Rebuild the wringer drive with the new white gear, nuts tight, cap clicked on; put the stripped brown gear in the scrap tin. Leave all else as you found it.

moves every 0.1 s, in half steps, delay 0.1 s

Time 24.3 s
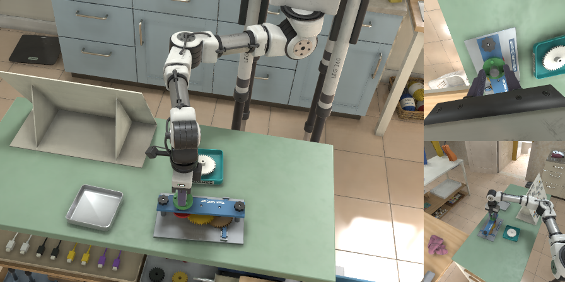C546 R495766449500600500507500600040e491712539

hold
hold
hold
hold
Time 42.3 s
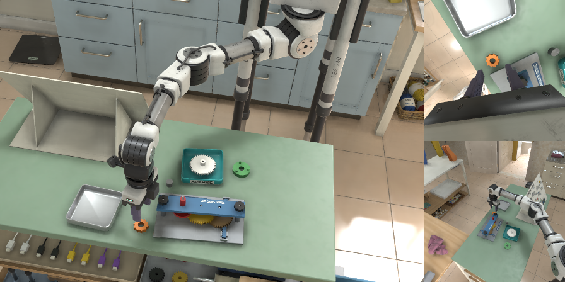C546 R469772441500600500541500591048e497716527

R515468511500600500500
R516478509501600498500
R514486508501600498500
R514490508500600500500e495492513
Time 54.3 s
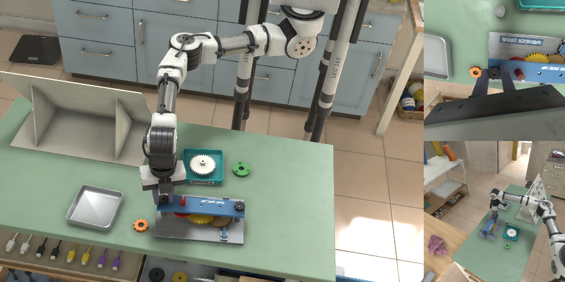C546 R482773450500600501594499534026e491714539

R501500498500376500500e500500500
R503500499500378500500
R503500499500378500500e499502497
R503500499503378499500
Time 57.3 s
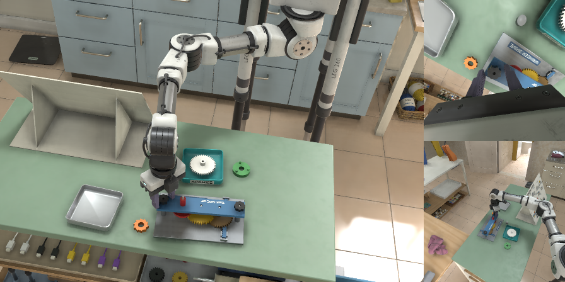C546 R482773450500600501583499556042e491714539

R500500500500622500500
R500498500500622500500e501490498
R500498500498622499500
R500500500499622502500
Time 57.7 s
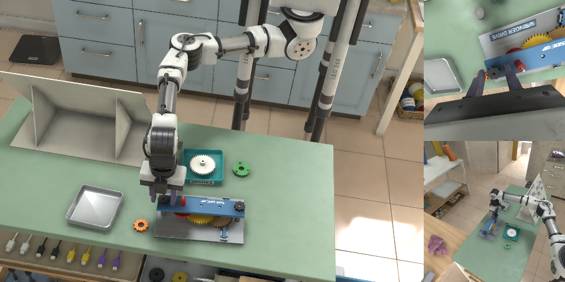C546 R482773450500600501597500476042e491713539

R500502500500622500500e501496498
R500500500500622500500
R500498500497624501500
R500500500497622501500e499496502
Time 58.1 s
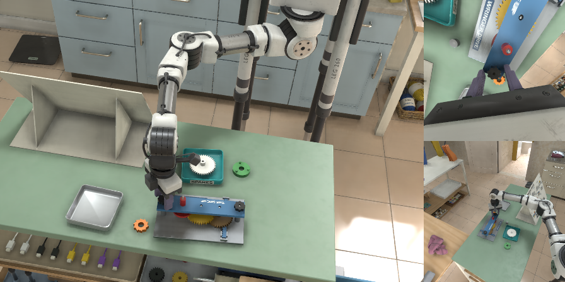C546 R482773450500600501546501411042e491712539

R500500500500622500500
R500500500500622500500
R502500501498622499500e499496502
R500500500498622499500
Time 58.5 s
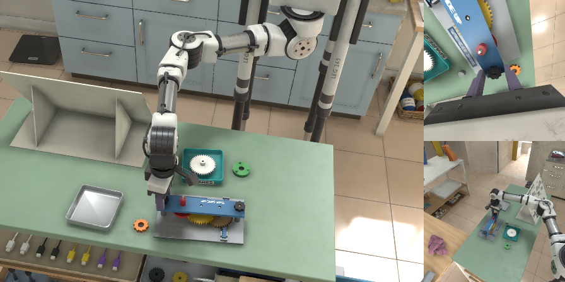C546 R482773450500600501464501407042e491712539

R500500500500616500460
R500502500500576500460
R500500500500532500460e500496500
hold
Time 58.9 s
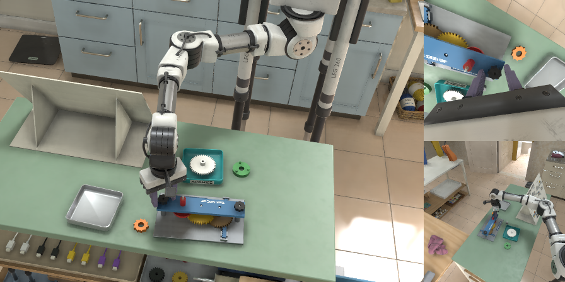C546 R482773450501600501411501455042e491712539

hold
R500502500500500500472
hold
hold
R500502500500452500500
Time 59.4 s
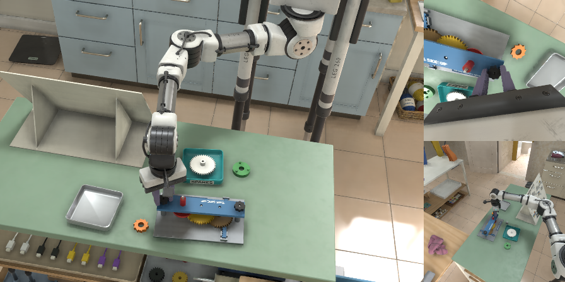C546 R482773450501600501410501457026e491711539

R500502500500406500500e500500500
R500502500500380500500
R500502500502378501500
R500502500502376501500e500504500
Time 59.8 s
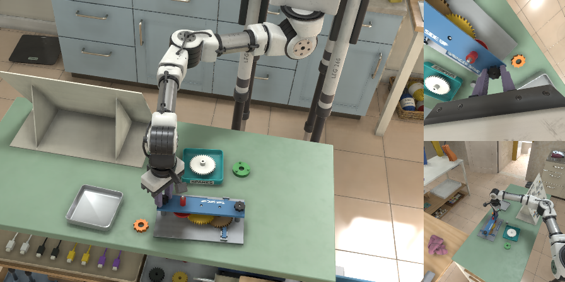C546 R482773450501600500442501419026e491711540

R500502500502376501500
R500502500502376501500e500500496
R500502500502378501500
R500502500502378501500e501498498
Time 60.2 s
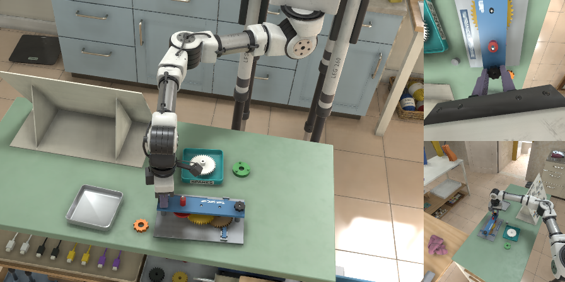C546 R482773450500600500523500403026e491713540

R500502500502378501500
R500502500502376501500
R501502498502376501500e501502498
R501502498502378501500
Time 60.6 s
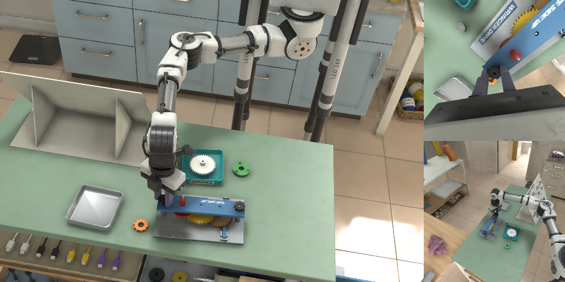C546 R482773450501600500588499452026e491714540

R501502498502378501500e501498494
R501502498502378501500
R501502498502376501500e501500498
R501502498502378501500
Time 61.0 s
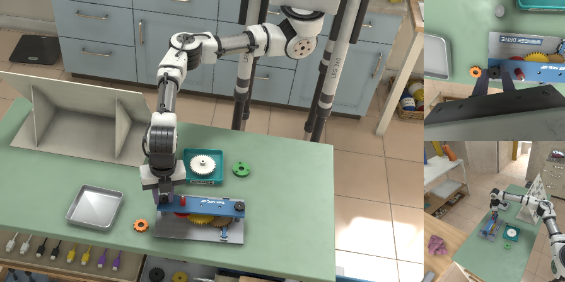C546 R482773450501600500594499534026e491714540

R501502498500378500500e501498503
R501502498500378500500
R501502498500376500500e500500500
R501502498500376500500
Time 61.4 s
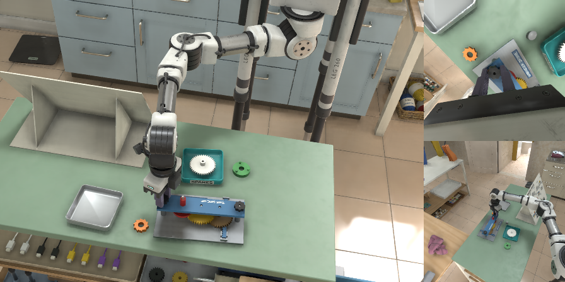C546 R482773450500600501537499593026e491714539

R501502498500378500500
R503502499500378500500e500500500
R503502499502378501500
R502502501502376501500
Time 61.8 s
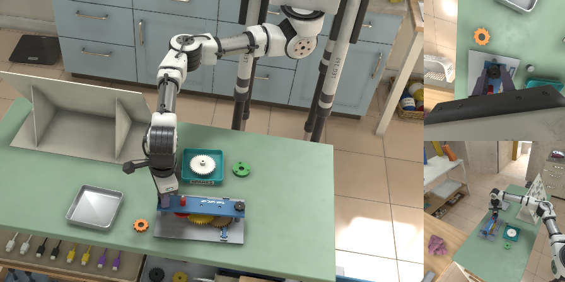C546 R482773450500600500455500589026e491714540

R500502500502384501516e500502500
R500502500502424501500
R500502500500468500500
hold
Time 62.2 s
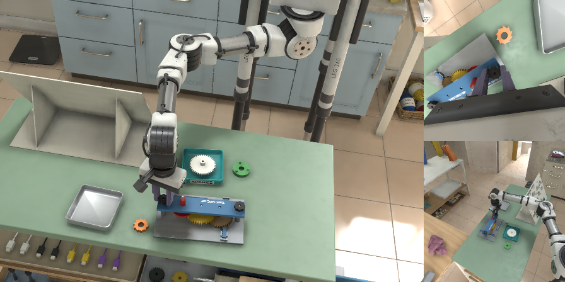C546 R482773450500600500407500536033e491714539

R500498500
hold
hold
hold
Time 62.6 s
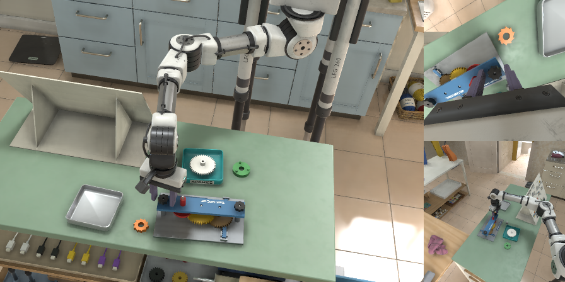C546 R482773450500600500406500533042e491715540

R500500500500548500500
R500500500500594500500e500496496
R500500500500620500500
R500500500500622500500e501492498
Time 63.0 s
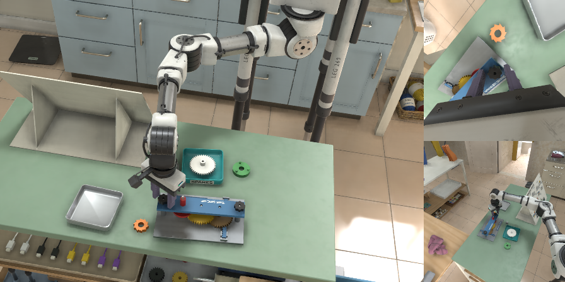C546 R482773450500600500426500568042e491715540

R500502500500622500500
R498500499500622500500
R500496500500622500500e500498500
R502500501500624500500
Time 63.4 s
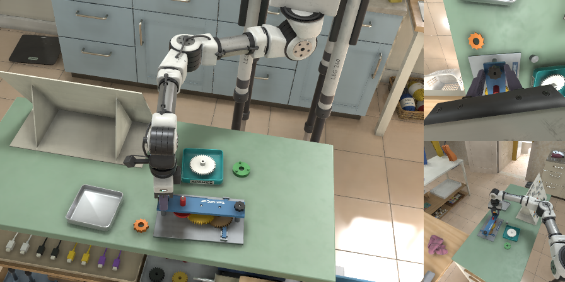C546 R482773450501600501502499600042e491715539

R500500500499624502500e500490500
R500504500500622500500
R500500500500622500500
R500500500500622500500e501498503
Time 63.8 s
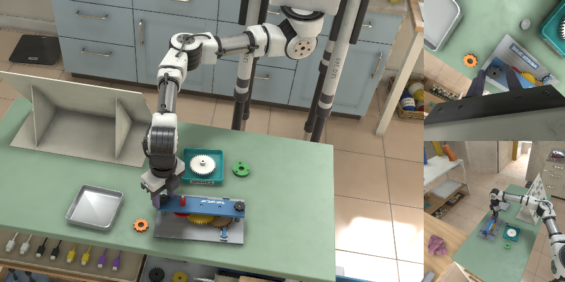C546 R482773450500600501576499565042e491714539

R500498500499622502500
R500498500499622502500e500494500
R500500500498622499500e500494500
R500500500498622499500
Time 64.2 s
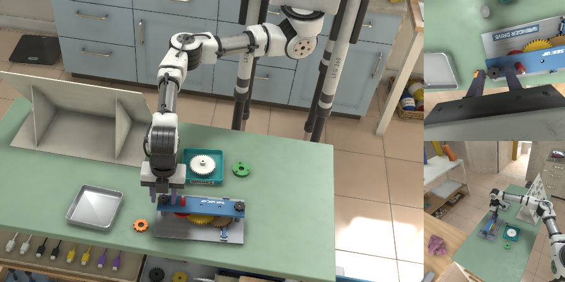C546 R482773450500600501599500486042e491713539

R500500500500622500500
R500500500500622500500e501496503
R500502500500622500500
R500500500499624502500
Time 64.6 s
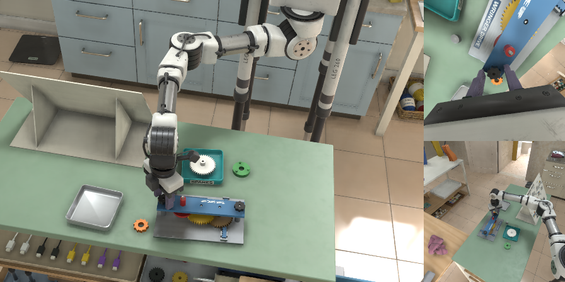C546 R482773450500600501556501417042e491713539

R500500500498624499500e499498502
R500500500497622501500
R500500500500622500500e501492498
R502500501500622500500
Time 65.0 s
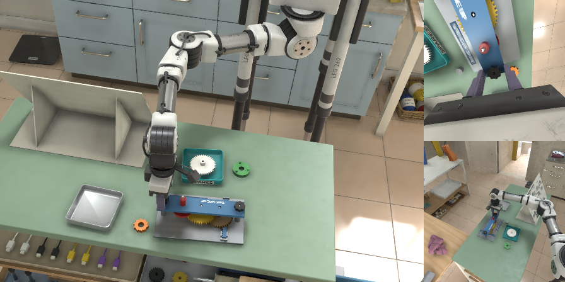C546 R482773450500600500474500403042e491712540

R498498499500622500500e501494498
R500500500499614502460
R500500500500576500460
R500502500500532500460
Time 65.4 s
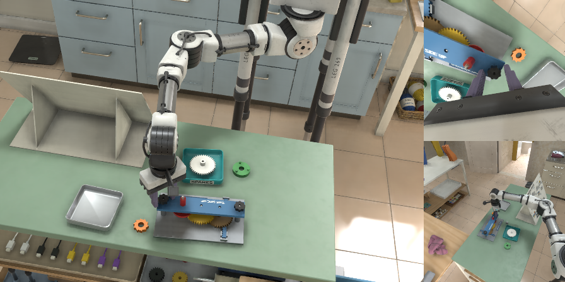C546 R482773450500600501413500451042e491711539

R500500500500506500460
hold
hold
R500500500
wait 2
R500500500500452500500e501492503
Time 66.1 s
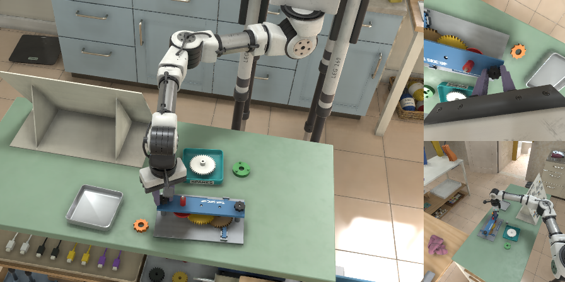C546 R482773450500600501410501457026e491712539

R500500500500406500500
R500500500500380500500
R500500500500378500500e498506499
R500500500500378500500
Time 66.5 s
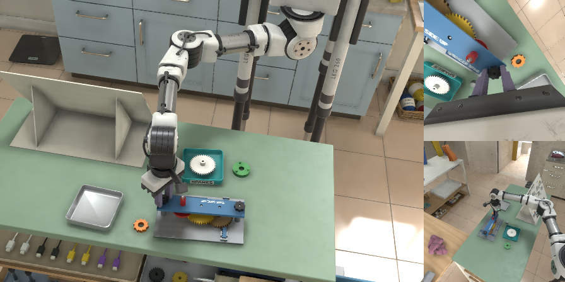C546 R482773450500600501442501418026e491712539

R500500500501378498500e500502500
R500500500501378498500
R500500500502376501500e500500496
R500500500502376501500
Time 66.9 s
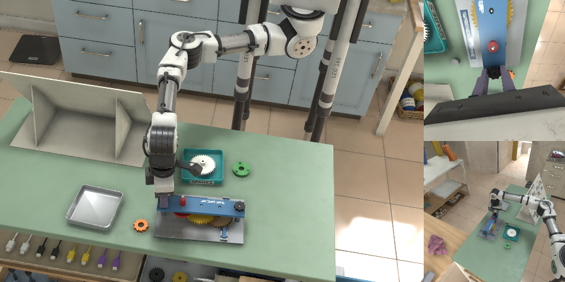C546 R482773450501600500522500403026e491713540

R500500500500378500500e500496500
R500500500502378501500
R501500498502378501500
R501500498502378501500e501502498
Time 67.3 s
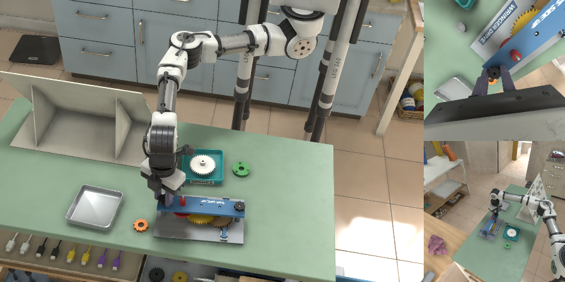C546 R482773450500600500588500452026e491713540

R501500498500378500500
R501500498500376500500e500498500
R501500498500376500500
R501500498502376501500e501500498
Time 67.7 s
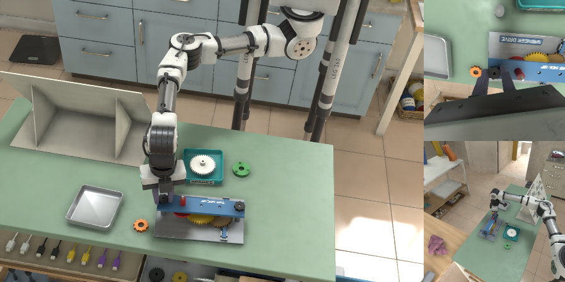C546 R482773450500600500594500534026e491714540

R501500498502378501500
R501500498503378499500e502500497
R501500498501378498500
R503500499501378498500e501496498
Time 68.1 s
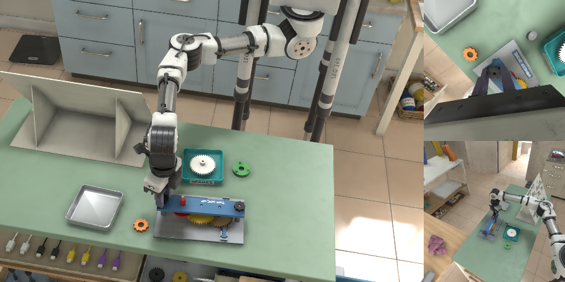C546 R482773450500600500537500593026e491714540

R503500499503378499500
R503500499502376501500
R502500501502376501500e500500500
R502500501502378501500
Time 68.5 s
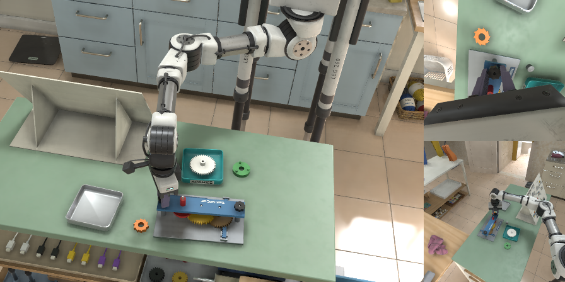C546 R482773450500600500455500589026e491715540

R502500501502386501516
R502500501502424501500e500500496
hold
R500500500502494501500
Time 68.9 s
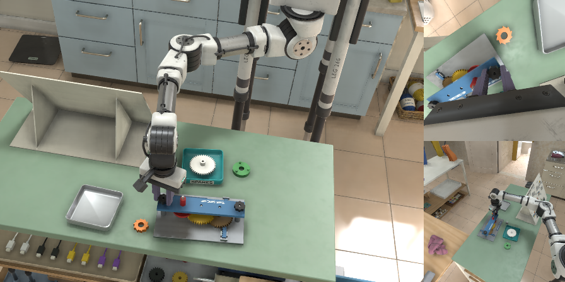C546 R482773450500600500407500536028e491715540

R500502500
R500500500500500500500
R500500500
hold
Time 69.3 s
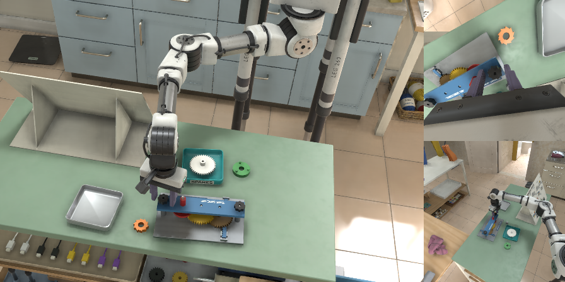C546 R483773450500600501406500533042e491714539

hold
hold
R500500500500548500500
R500500500500594500500e501500503
R500500500500620500500
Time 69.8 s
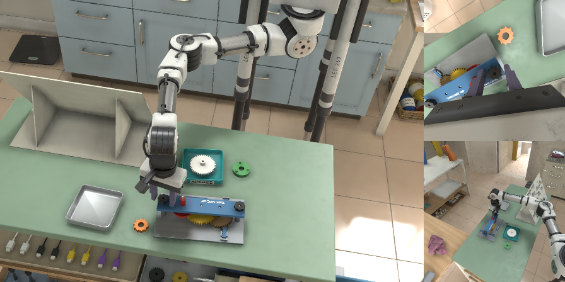C546 R482773450500600501409500542042e491715539

R500500500500622500500e500498500
R500498500499622502500
R500500500499622502500
R500504500500622500500
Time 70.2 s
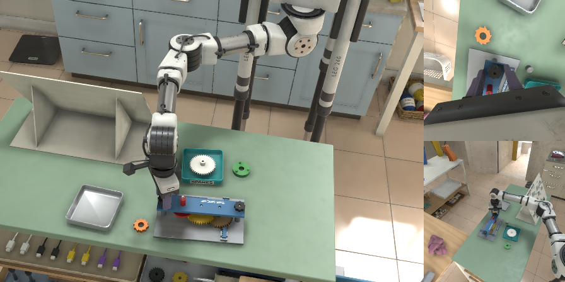C546 R482772450500600501470499596042e491714539

R500500500498624499500
R500498500498622499500
R499500502499622502500
R500500500500622500500
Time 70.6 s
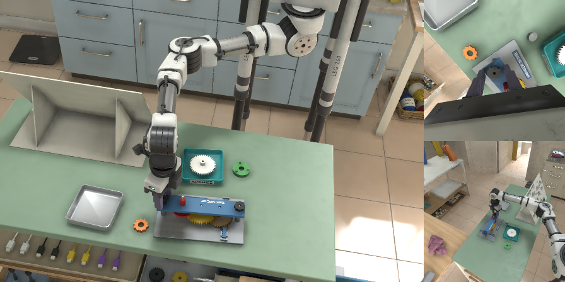C546 R482773450501600500552500585042e491717540

R501500498500622500500
R500500500500622500500
R500500500500622500500
R500500500500624500500
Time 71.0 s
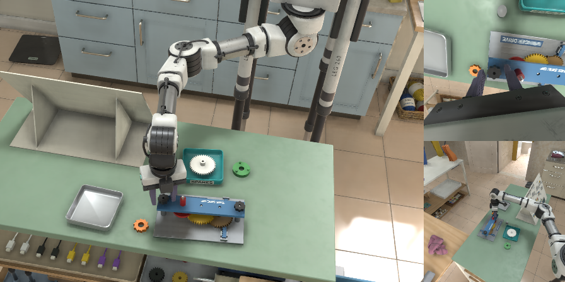C546 R482772450500600500598500518042e491720539

R500500500500624500500
R500502500500622500500
R500500500499622502500
R500500500499622502500
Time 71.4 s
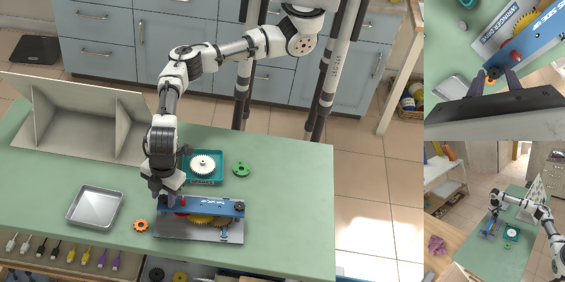C546 R482773450500600501578500438042e492724538

R500500500499622502500e491422508
R500500500498622499500
R495496504500624500500
R503502499498622499500
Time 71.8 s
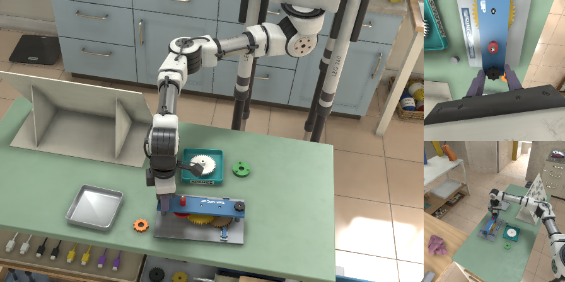C546 R482772450499600501506501400042e491715539

R498500499500622500500
R500500500499622502500
R500500500497616501460
R500500500500576500460
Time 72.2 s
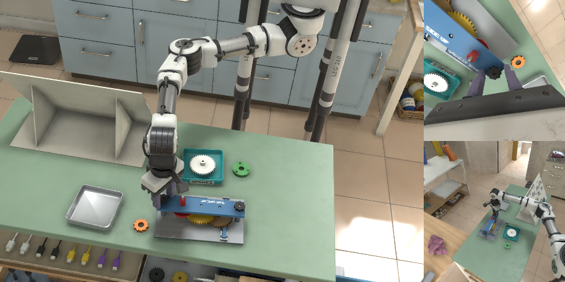C546 R482773450500600501429501429042e491718539

R499500502500532500460
hold
R500500500500500500469
hold
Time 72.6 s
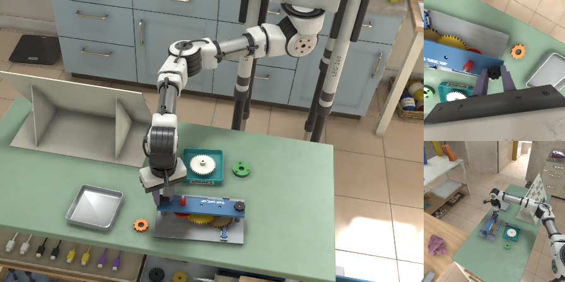C546 R482773450500600501410500457027e491720539

hold
hold
R500500500500454500500
R500500500500408500500e499496502
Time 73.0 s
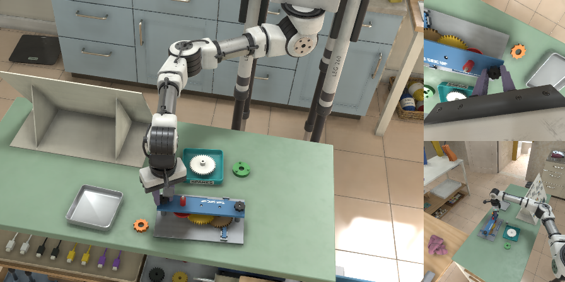C546 R482773450500600501410501457026e491720539

R500500500500382500500
R500500500500380500500e499494502
R500500500500380500500
R500500500500380500500e499494502
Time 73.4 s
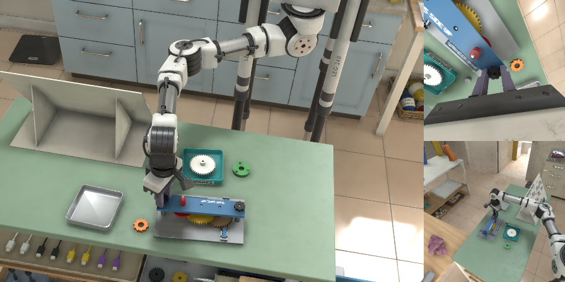C546 R482773450500600500459500409026e491719539

R500500500500380500500
R500500500502380501500e500494500
R500500500502380501500
R500500500503380499500e501494498
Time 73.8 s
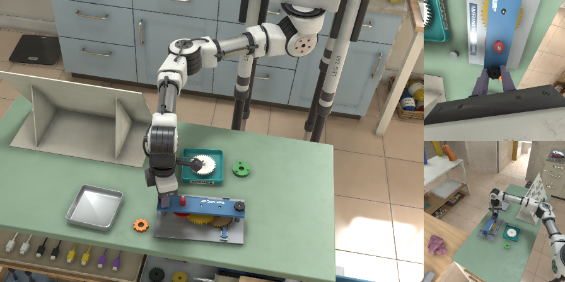C546 R482773450500600500540500408026e491718540

R501500498503380499500
R501500498500380500500e499490497
R501500498500380500500
R501500498500380500500
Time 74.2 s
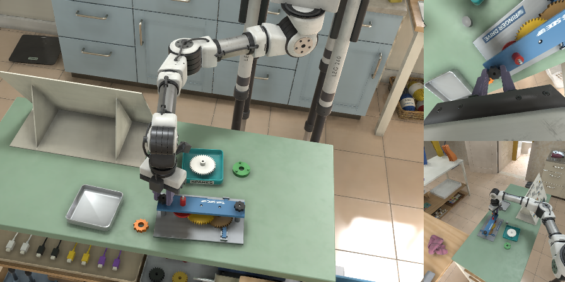C546 R482773450500600500594500467026e491717539

R501500498500380500500e500498500
R501500498500378500500
R501500498502378501500
R501500498502380501500e500494496
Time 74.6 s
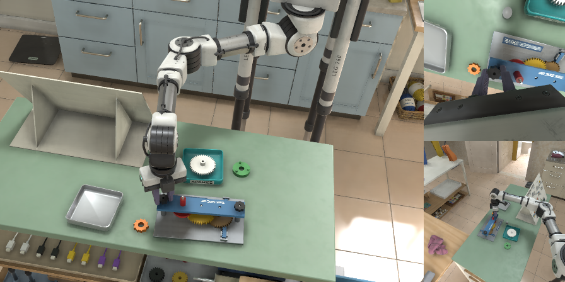C546 R482773450500600500588500548026e491717540

R501500498502380501500
R501500498501380498500e500492500
R501500498501380498500
R500500500502380501500
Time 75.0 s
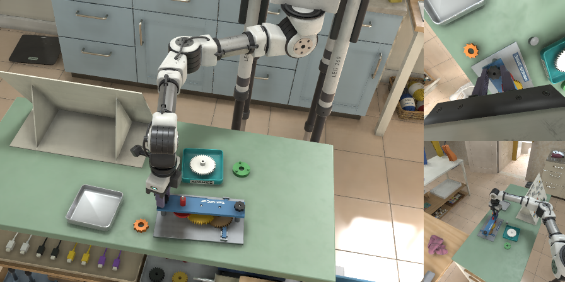C546 R482772450500600500524500597026e491716539

R500500500500380500500e499496502
R500500500500380500500
R500500500500380500500
R500500500500388500500e498498499
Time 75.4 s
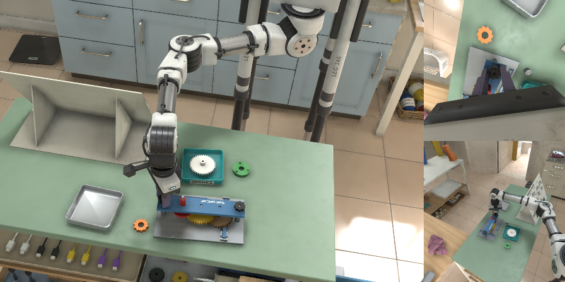C546 R482772450500600500445500583026e491715539

R500498500500426500500
R500500500500468500500
hold
R500500500
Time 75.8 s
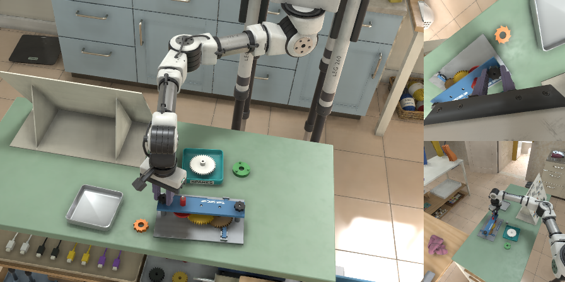C546 R482772450500600500410500543026e491715540

hold
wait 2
R500496500
R500492500
R500492500
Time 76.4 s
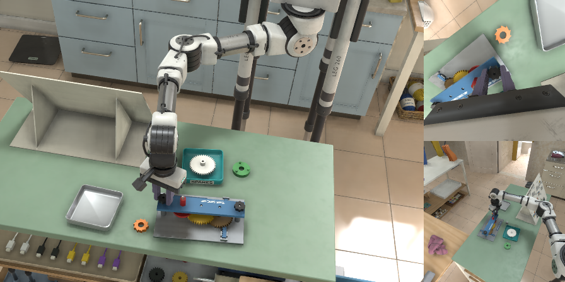C546 R482772450500600500410500543026e491715540

hold
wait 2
R500490500
R504478500500502500500
R522460498500512500500
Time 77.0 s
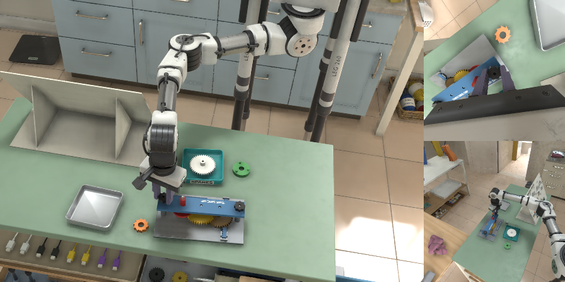C546 R482771450500600500410500543026e491714540

R543450497500522500500
R572460495500538500500
R595482494501550498500e504486489
R608502492501558498500
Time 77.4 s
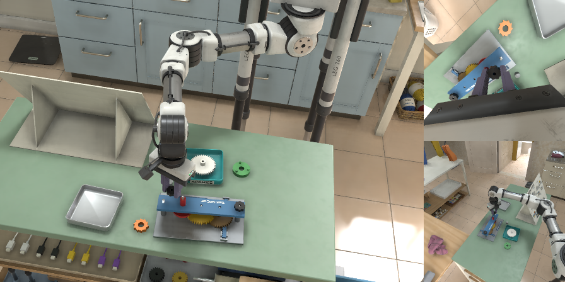C546 R490762449500600500417500556026e491711539

R607508490500560500500
R609512491500560500500e509502475
R608512492500558500500
R608512492501558498500
